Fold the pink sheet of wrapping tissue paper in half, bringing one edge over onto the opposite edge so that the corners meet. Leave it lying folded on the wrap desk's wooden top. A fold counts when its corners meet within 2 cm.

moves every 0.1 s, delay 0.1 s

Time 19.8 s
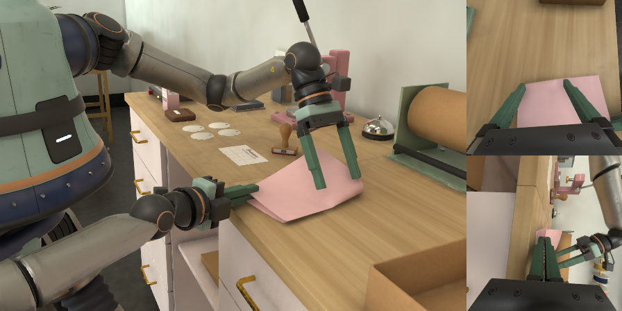C520 R512587434568515571513401509002e421579341 L549583429526587458416499446080e492555507

L505516495
L504511495
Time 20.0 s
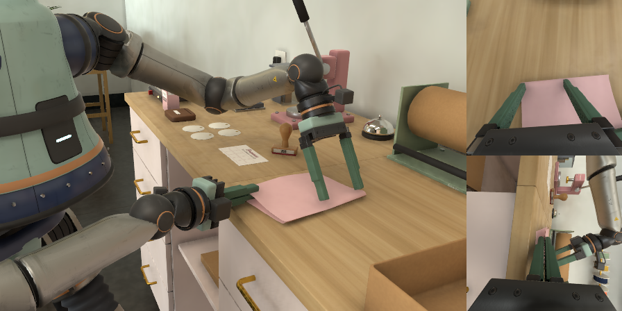C520 R512587434568515571513401509002e421579341 L551587429526587458416499446080e491557507

L503508497
hold
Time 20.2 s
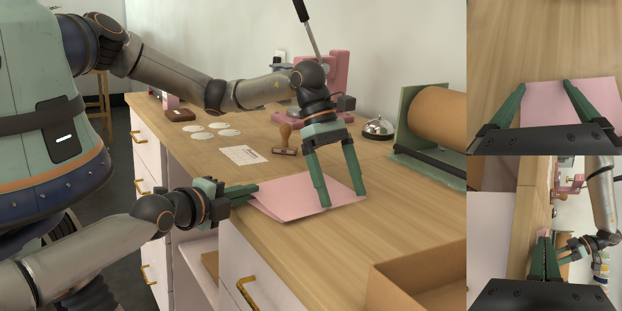C520 R512587434568515571513401509002e421579341 L551589428527587458416500446080e491558506

L501507499
hold
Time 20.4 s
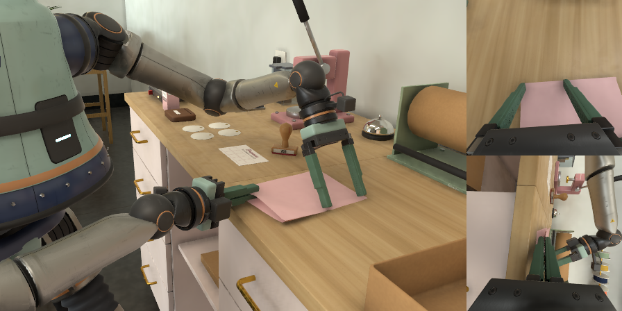C520 R512587434569515571513401509002e421579342 L551589428527587458416500446080e491558506

hold
hold
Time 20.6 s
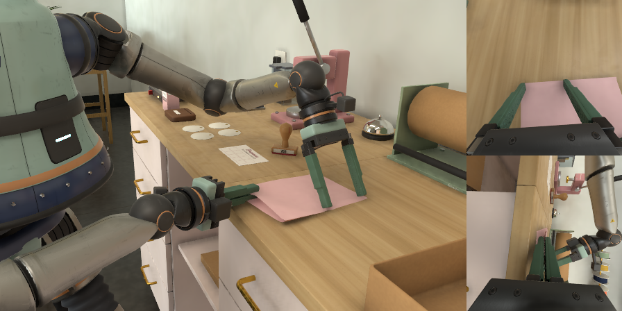C520 R512587434569515571513401509002e421579342 L551589428527587458416500446080e491558506

hold
hold
R499500501499500502510
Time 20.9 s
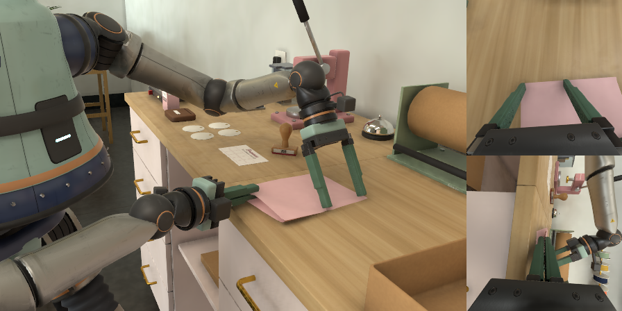C520 R512587434569515571513401509002e421579342 L551589428527587458416500446080e491558506

R499496501499500502512
R499496499
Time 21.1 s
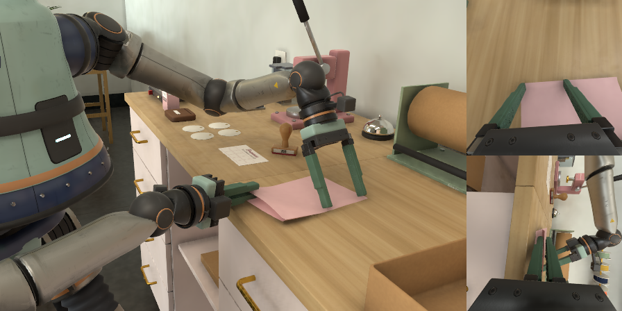C520 R512586434569516571514401509010e421579342 L552589427527586458416500446080e491558506

R498499498
R495498494
